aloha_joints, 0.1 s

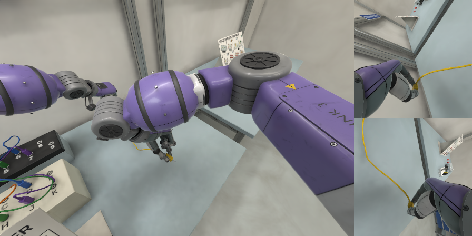R joints 112 -3 -102 100 -95 113 -69, 339 31 134, -42 -40 -82, 89 -37 -27, 1, tips 15 37 125, 16 60 125, 6 45 62, -10 43 56. L joints 122 56 -122 87 59 -25 9, 638 338 134, 34 35 -87, -79 61 -7, 0, tips 15 -37 124, 18 -58 125, 7 -45 63, -11 -44 55. Torso joints 471. Base. Head 0 46. Camera 147 0 511, 70 0 -72, 0 -100 0
[2.127, 0.985, -2.132, 1.511, 1.036, -0.438, 0.165, 0.00, 0.015, -0.037, 0.124, 0.018, -0.058, 0.125, 0.007, -0.045, 0.063, -0.011, -0.044, 0.055, 1.956, -0.056, -1.776, 1.747, -1.665, 1.975, -1.204, 0.01, 0.015, 0.037, 0.125, 0.016, 0.060, 0.125, 0.006, 0.045, 0.062, -0.010, 0.043, 0.056, 0.471, 0.000, 0.000, 0.000, 0.001, 0.799]

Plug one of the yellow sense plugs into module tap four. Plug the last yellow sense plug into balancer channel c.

[2.170, 1.052, -2.085, 1.503, 1.371, -0.495, -0.089, 0.00, 0.018, -0.057, 0.116, 0.020, -0.038, 0.116, 0.007, -0.045, 0.062, -0.011, -0.044, 0.055, 1.985, -0.056, -1.689, 1.761, -1.681, 1.920, -1.294, 0.00, 0.017, 0.051, 0.120, 0.018, 0.045, 0.120, 0.006, 0.045, 0.063, -0.010, 0.043, 0.057, 0.471, 0.000, 0.000, 0.000, 0.001, 0.799]
